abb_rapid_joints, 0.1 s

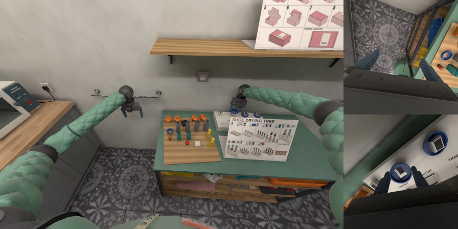R joints 79 43 -103 58 -86 68 -141, 949 -494 931, 0 0 -100, -39 -92 0, 56. L joints 39 45 -41 102 58 -102 41, 760 329 1006, 0 0 -100, 6 -100 0, 110. Torso joints 876. Base. Camera 150 4 1638, 71 5 -70, 6 -100 0
T_ROB_R: MoveAbsJ [78.6,42.8,-102.8,58.3,-86.4,67.8,-141.5], vmax, fine, tool0;
T_ROB_R: g_MoveTo 56.1;
T_ROB_L: MoveAbsJ [38.6,45.0,-40.9,102.0,57.7,-102.5,41.4], vmax, fine, tool0;
T_ROB_L: g_MoveTo 110.0;
Set_torso [875.7];
Set_base [0.0,0.0,0.0];

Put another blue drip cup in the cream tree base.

T_ROB_R: MoveAbsJ [78.3,42.6,-102.8,57.9,-86.6,67.5,-141.6], vmax, fine, tool0;
T_ROB_R: g_MoveTo 51.2;
